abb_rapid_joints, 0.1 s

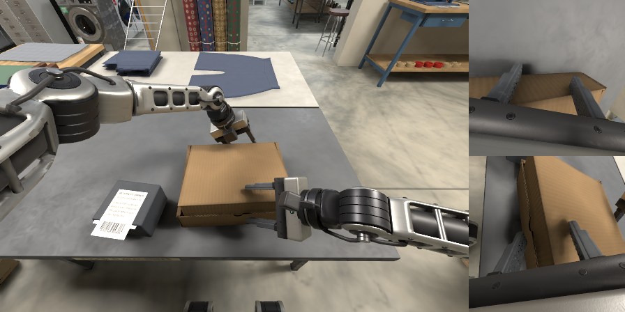R joints 34 59 -70 139 -144 37 -25, 318 -40 98, 36 73 -57, 83 3 56, 63. L joints 86 8 -114 56 -59 47 36, 561 -30 43, 8 -45 -89, 0 -89 45, 71. Torso joints 410. Base. Head 0 48. Camera 119 0 481, 67 0 -74, 0 -100 0
T_ROB_R: MoveAbsJ [34.5,58.8,-69.9,138.9,-144.1,37.3,-24.6], vmax, fine, tool0;
T_ROB_R: g_MoveTo 62.8;
T_ROB_L: MoveAbsJ [85.9,7.8,-113.7,55.5,-58.9,46.6,36.5], vmax, fine, tool0;
T_ROB_L: g_MoveTo 70.9;
Set_torso [409.7];
Set_base [0.0,0.0,0.0];
Set_head [0.0,48.0];

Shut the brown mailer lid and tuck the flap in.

T_ROB_R: MoveAbsJ [34.6,58.9,-71.3,138.5,-145.7,36.3,-23.8], vmax, fine, tool0;
T_ROB_L: MoveAbsJ [86.9,8.2,-113.4,55.9,-58.6,47.4,36.5], vmax, fine, tool0;
